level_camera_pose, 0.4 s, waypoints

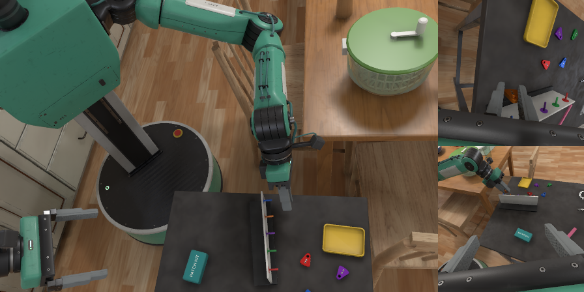R -377 599 185, 74 62 26, 32 0 -95, 110. L -32 837 326, 5 84 -54, -11 -53 -84, 22. Camera 885, -20 84 50, 97 23 0
R406650296574562526532500405110 L492709331505584446489447416022

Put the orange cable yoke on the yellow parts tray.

L504707323524581446451462422014
